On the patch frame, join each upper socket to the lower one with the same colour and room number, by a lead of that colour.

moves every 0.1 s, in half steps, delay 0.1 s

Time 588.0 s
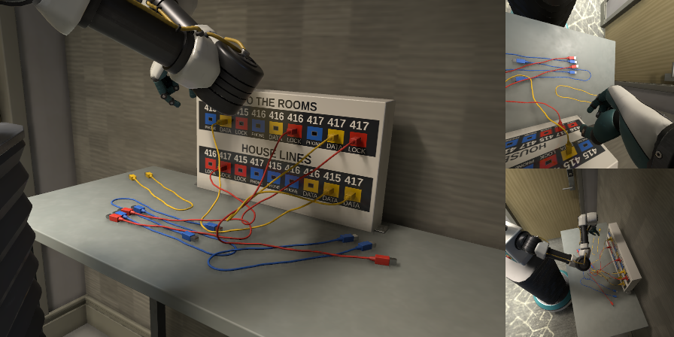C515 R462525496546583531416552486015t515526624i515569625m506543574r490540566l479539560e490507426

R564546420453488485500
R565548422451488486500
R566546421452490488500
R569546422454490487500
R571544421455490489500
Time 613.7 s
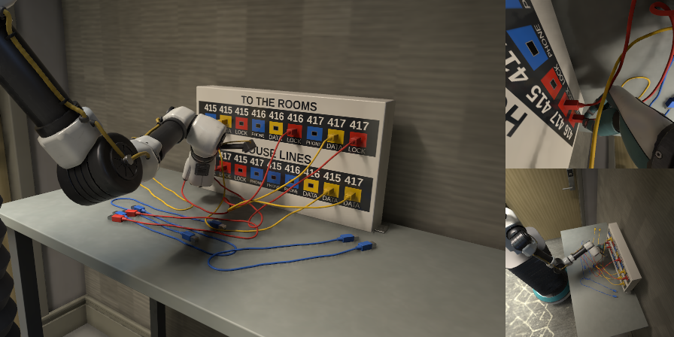C515 R470571520481508598491599490000t514539625i517555626m506544569r490541561l478540556e443542402

R506494489t501494499i499505499m500500504r500500502l501500502
R511494483t501488500i499512499m500500504r500500502l500500502
R510494485t500486501i498515500m500500504r500500502l500500502
R507496488m500500502r500500502l500500502
Rt500496500r500500502
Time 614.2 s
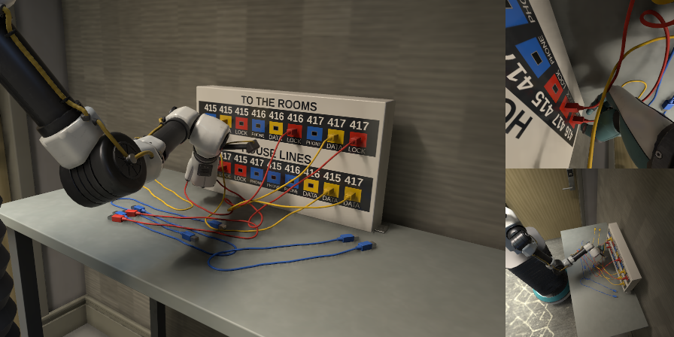C515 R472571517481508598491599490012t515528625i515565625m506544574r490541564l478539558e446541400

Ri500501500
Rr500499501
hold
hold
R482492475
R464490450
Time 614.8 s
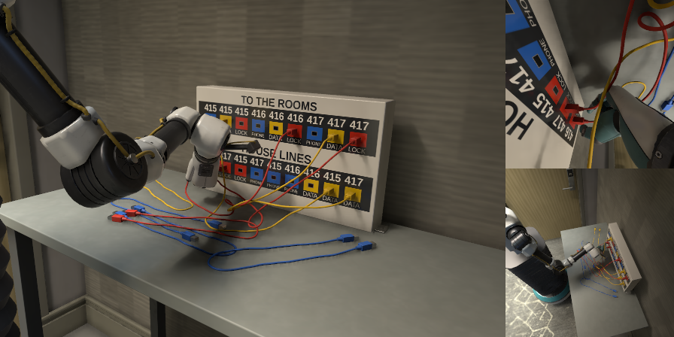C515 R472571516481508598491599490015t515526624i515568625m507544574r490540566l478539559e446541399

R450486426
R442480416500500500500
R430474418491492498500
R425466424481484495500
R439460432470474489500
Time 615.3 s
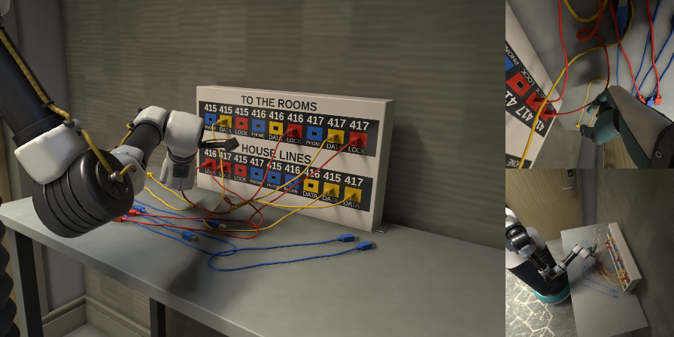C515 R458567497479513597492599485015t515526624i515568625m507544574r490540566l478539559e447543379

R465462435464470481500
R506470433458472476500
R543480432455478473500
R571486432455484473500
R582492430455490473500
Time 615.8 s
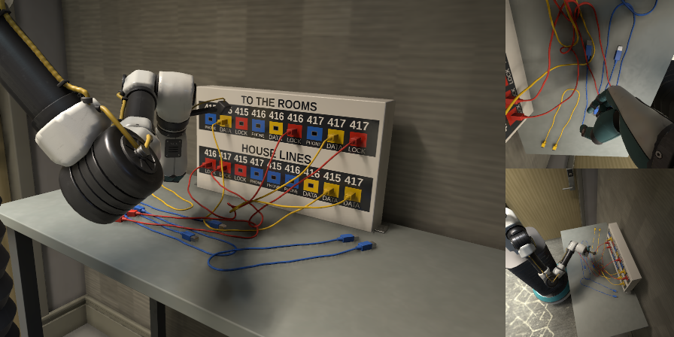C515 R457561479466548581515587454015t515526624i515568625m507544574r490540566l478539559e458535374

R588498430455498476500
R587502431456504477500
R587502434460508480500
R589504435461512478500
R589504435464516478500
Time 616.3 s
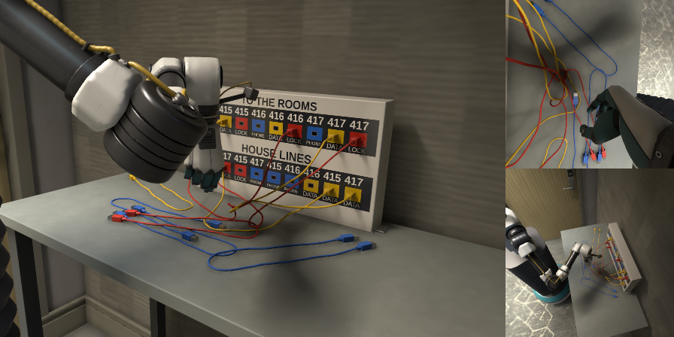C515 R480563460479580557529560426015t515526624i515568625m507544574r490540566l478539559e472521373

R589504436466520478500
R590502437469522478500
R587502437472524477500
R589500436475524474500
R587500437477524474500
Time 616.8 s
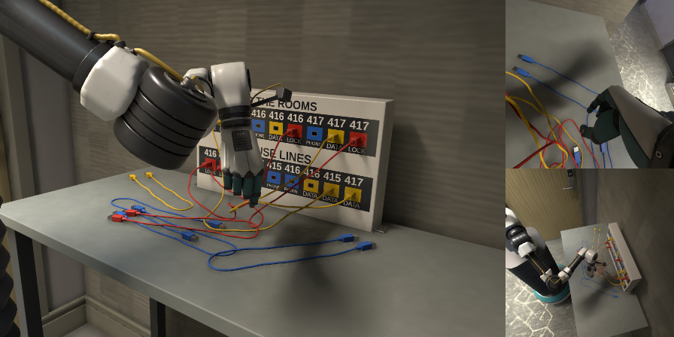C515 R504565443504594534522532408015t515526624i515568625m507544574r490540566l478539559e475517373

R589500438479526472500
R589502441483528470500
R593506446488528467500
R595508453493528464500
R594516471499524460500
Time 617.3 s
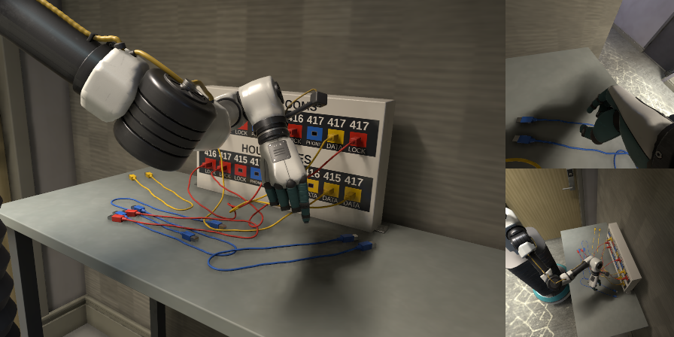C515 R529566427533593515505514401015t515526624i515568625m507544574r490540566l478539559e475517374

R587524491502518460500
R574532524503504461500
R560534554505490463500
R542534578502476466500
R529528591498468467500
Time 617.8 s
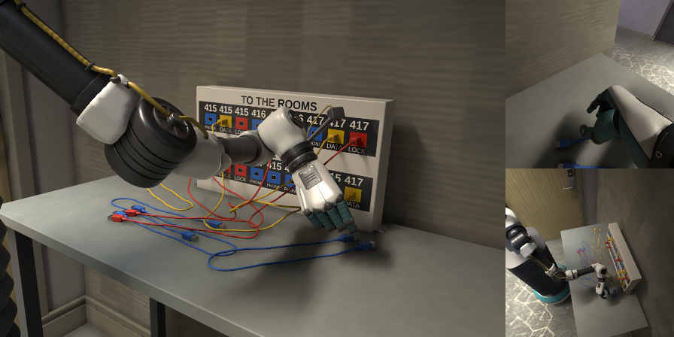C515 R550573430561578514504515401015t515526624i515568625m507544574r490540566l478539559e466527388

R510522588489468476500
R497518577485472483500
R489514555486480491500
R486510533491488495500
R490504515494494498500
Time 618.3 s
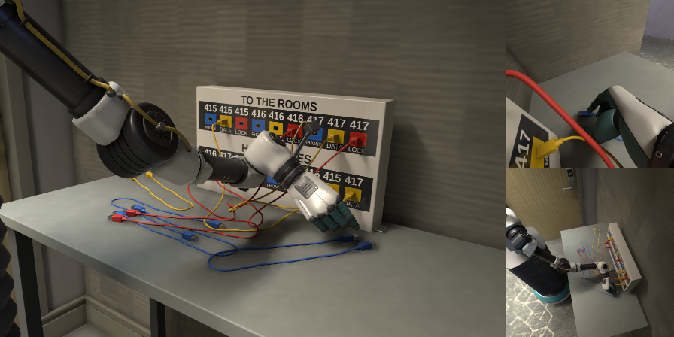C515 R553579448568570521527503404015t515526624i515568625m507544574r490540566l478539559e457531407

R492502509496496499500
R493500505
hold
R497496500
hold
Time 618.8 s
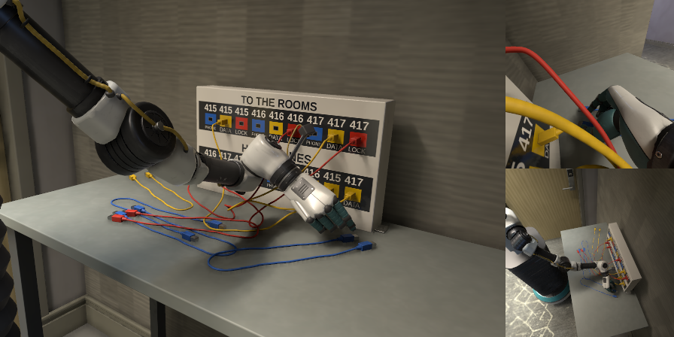C515 R552580450568570521529500404015t515526624i515568625m507544574r490540566l478539559e455531410

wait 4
R497494497
hold
hold
Rt500501500
hold
hold
R496512499498496499500t499500500
R494530501
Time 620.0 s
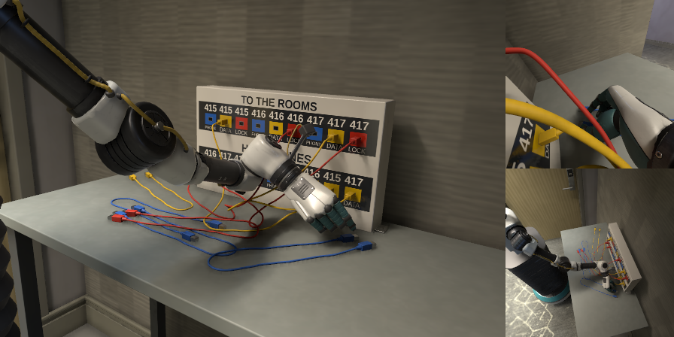C515 R552580450568570521530500404014t515527624i515568625m507544574r490540566l478539559e455531410

R494536501t499499500
R496526502501498498500t500499500
R496514499
hold
R497496497
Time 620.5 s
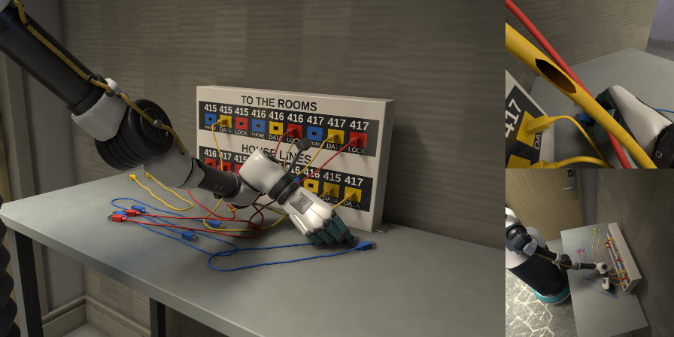C515 R551588451569569523532500405015t515526624i515568625m507544574r490540566l478539559e453530414

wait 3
Rt500505500i500495500
hold
Rt500505500i500495500
Rt500504500i500495500
Rt500504500i500495500
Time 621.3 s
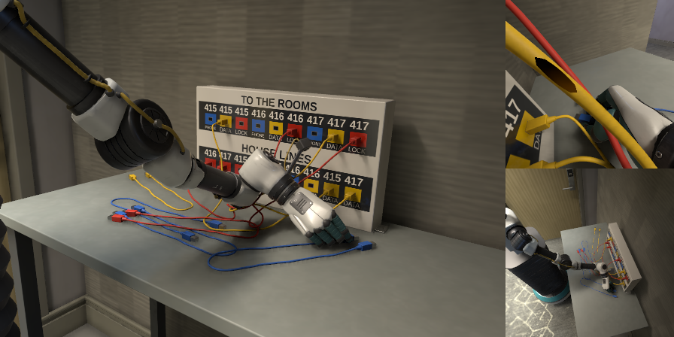C515 R551588451568569523532500405008t515530624i515563625m507544574r490540566l478539559e453530414

Rt500504500i501495500
Rt501500500i500497500
Rt501508498i502491497m500500499r500500499l501500499
Rt502516495i503483494m500500497r500500497l500500497
Rt502522492i504479491l501500497
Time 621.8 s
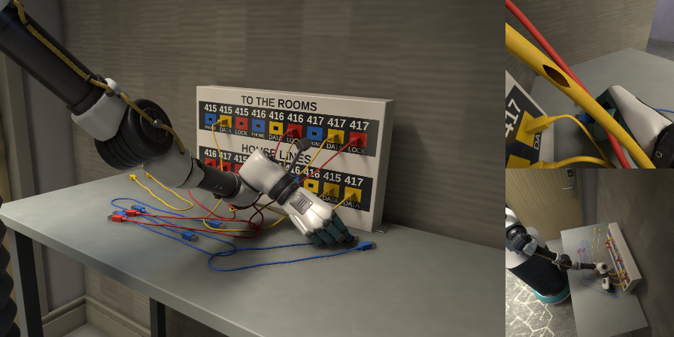C515 R551588451568569523532500405004t515532625i516559626m507544574r490540566l479539559e453530414

R498484499m500500497r500500497
R498464499m500500497r500500497l501501498
R498448483498502499500m500500497l501500498
R494440457494502495500m500500497r500500497l500500498
R490438427486500491500m500500497r500500497l500500498
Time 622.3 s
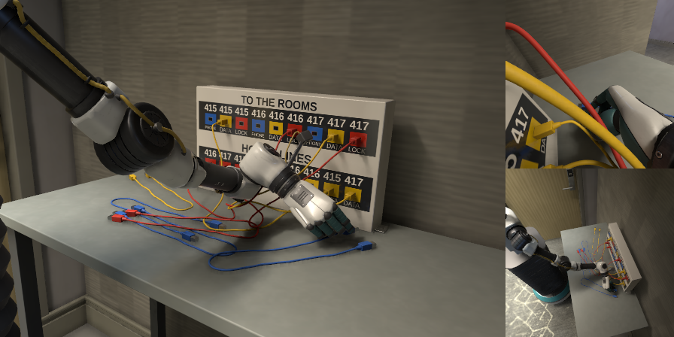C515 R552582450569569522531499405001t513535624i519558626m507544569r490540561l479540555e455532409

R483438406482498488500
R474442399479498485500m500500497r500501498l500501498
R457444401477496484500
R432452429479488488500m500500497r500501498l500501498
R404462469485482493500
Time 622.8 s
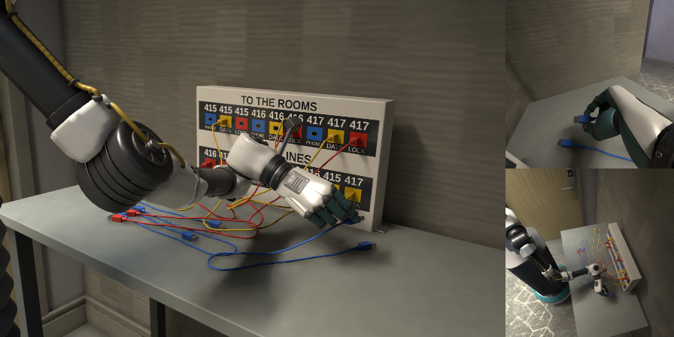C515 R547568427575565513532481407001t513535624i519558626m507544565r490540558l478541552e460534378

R390476508493478499500
R387486537499474504500m500501499r500502499l500501499
R390494555504472508500
R393496562508472509500
R397498566510472510500
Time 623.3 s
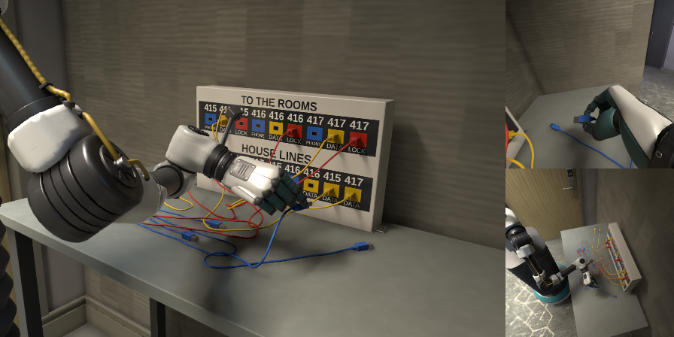C515 R520563429571566524550476417001t512535624i519558626m507545563r490542556l478542551e453537363

R400498568510472513500
R404498574510472513500
R406498578510472513500
R415502585510474513500
R429502594511474512500
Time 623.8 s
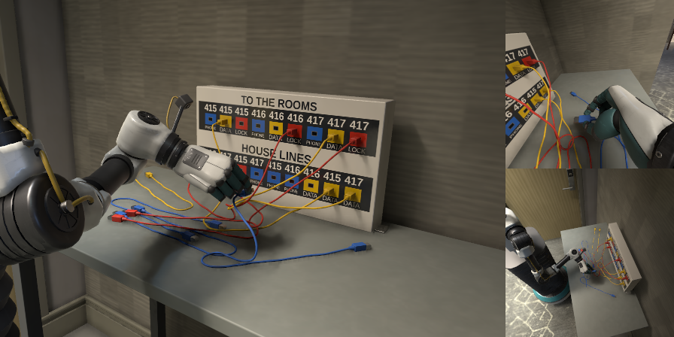C515 R495563448556570545570489430001t512535624i519558626m507545563r490543556l478542551e432549369

R453504606510478510500
R482508614508482506500
R515510618505488504500
R542510609
R560508598502498501500
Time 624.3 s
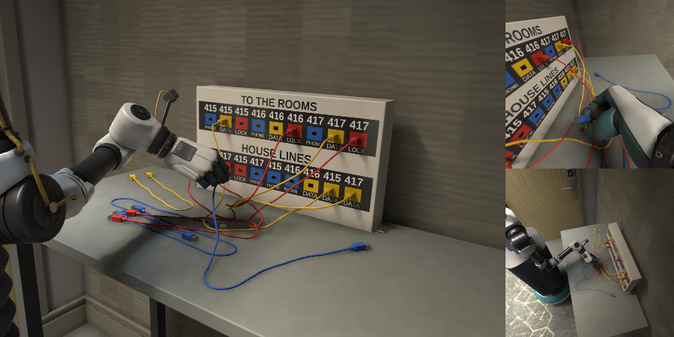C515 R486565475542570558582499443001t512535624i519558626m507545563r490543556l478542551e421552388

R561510581
R550510559
R532508539
R518504522
R508500512
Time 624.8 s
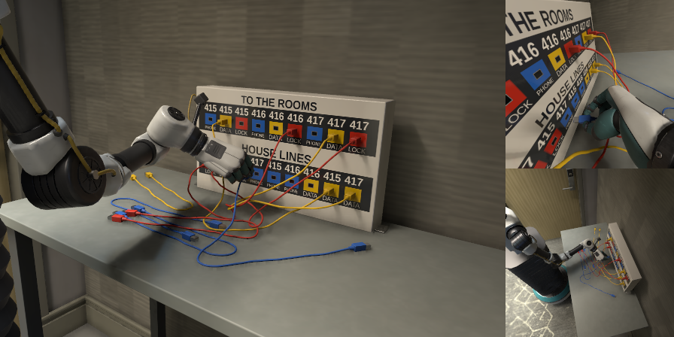C515 R498568495541570559582500443001t512535624i519558626m507545563r490543556l478542551e428546407

hold
hold
R500498497
hold
hold
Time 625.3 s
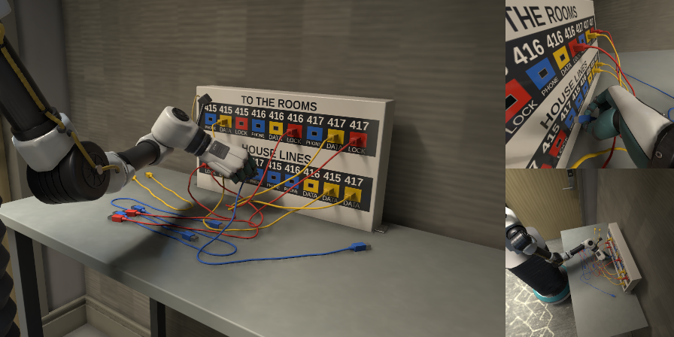C515 R500569496541569559582500443001t512535624i519558626m507545563r490543556l478542551e429546409

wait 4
Rt506520493r499501500
hold
R496496499503508503500
R496498499506516508500
R494498501511520512500
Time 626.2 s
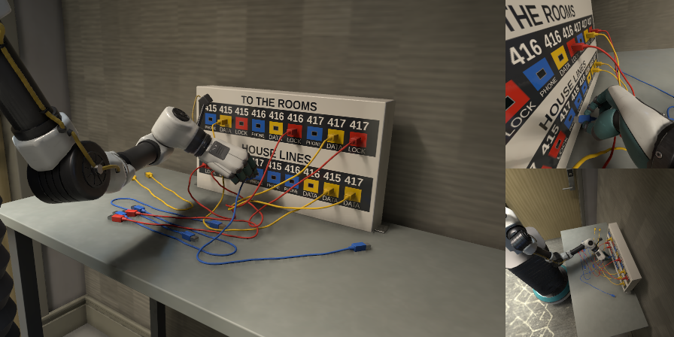C515 R500569496542569559580502441002t513535624i519558626m507545563r490543556l478542551e428545409

R494498501511520512500
R493498499511518512500
R496498499508516509500
R496498499506512508500
hold
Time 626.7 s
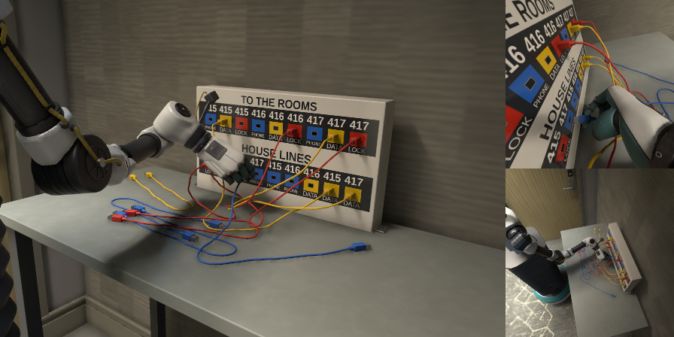C515 R499569496545568558569515429002t513535624i519558626m507545563r490543556l478542551e428544414

R497496497502504501500
hold
hold
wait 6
R501496506
R504496511
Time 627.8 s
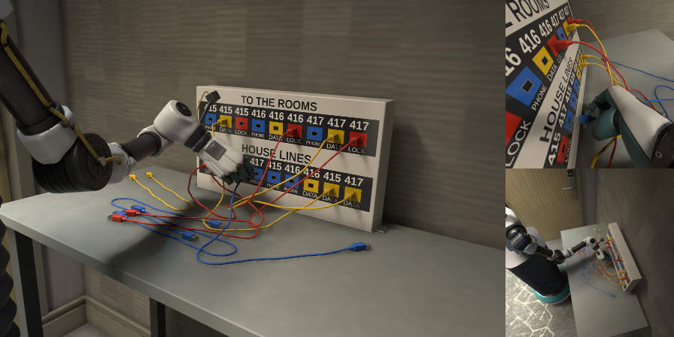C515 R499570496545568557567516428002t513535624i519558626m507545563r490543556l478542551e428543415

R504496511
R503496505
R502496504
R500496503
R499496504500504500500
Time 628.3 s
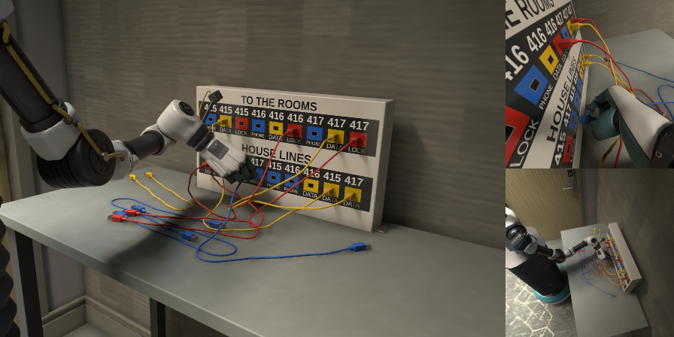C515 R500570499545568557567516428002t513535624i519558626m507545563r490543556l478542551e428542417

R501494506500506503500
R499494504
R499496502500502500500
R497496500
hold
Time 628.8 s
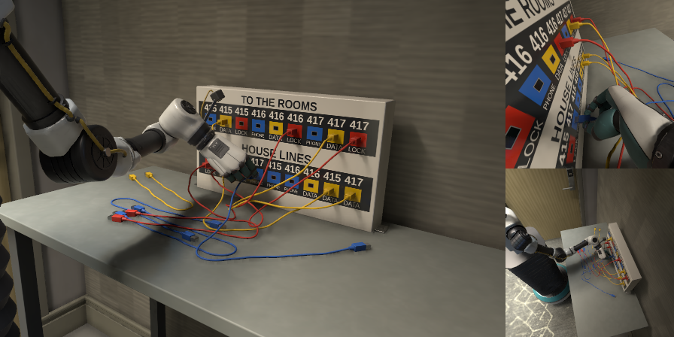C515 R501569500546569556565517426001t513535624i519558626m507545563r490543556l478542551e428540420

hold
R499496504500506503500
R501496511499512504500
R501496514499510504500
R501496514
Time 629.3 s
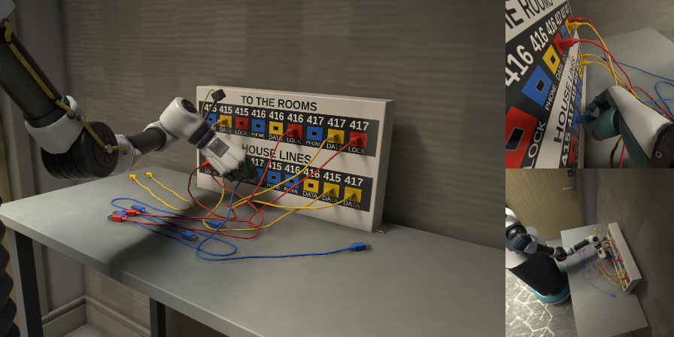C515 R501569500547570554562518423001t512535624i519558626m507545563r490543556l478542551e428539423

hold
hold
Rt507518493
hold
hold
R500498503498498499500t503509497i500489496
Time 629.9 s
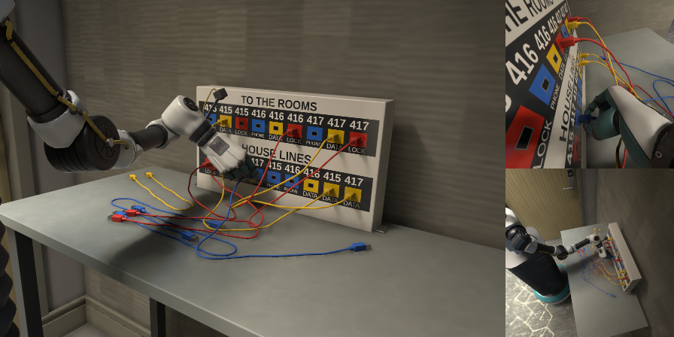C515 R501569501548570553560518422001t513536623i519559626m507545563r490543556l478542551e428537425

R499498502498494496500t499500500i500499500
R497498495494484492500t500498500i500502500
R493500487489474486500t500496500i500504500
R491500477485466483500t500496500i500503499
R489498476485468483500t500497500i500503500
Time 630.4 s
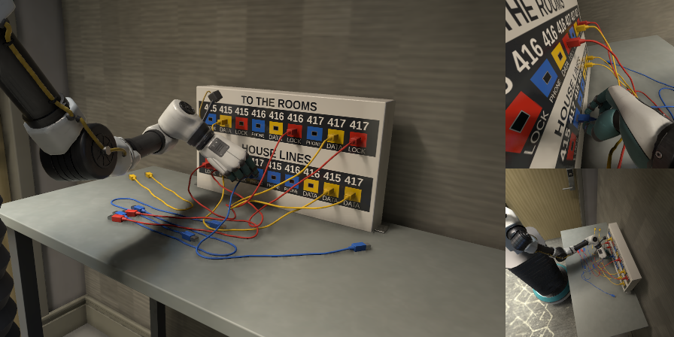C515 R500570500546570554570509429006t512533624i519562626m507545563r490543556l478542551e428540421

R491494482489478488500t501498500i499502500m500499503r500498502l500499502
R494496492t502498501i498501500m500499506r500498504l500499503
Ri497500500r500498507l501498506
Rt502499501m500500506l501499503
Rm500500506r500500503l501498504
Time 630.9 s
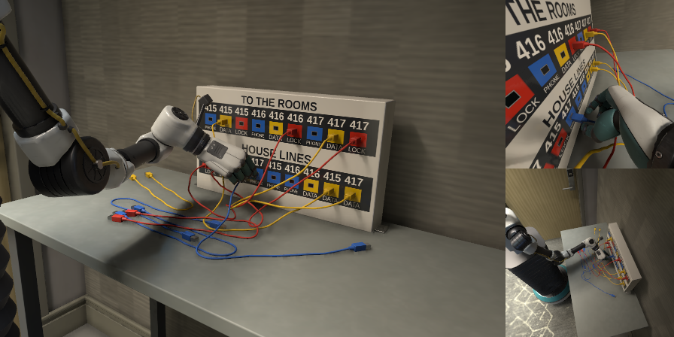C515 R499570498543571556579500439010t514529624i516565626m507544568r490541561l478540555e427544413

Rt501500500r500500502l501499503
Rr500500502
Rt500506500i500493500r500499503l500500502
R498496499
Ri500493500l500500501
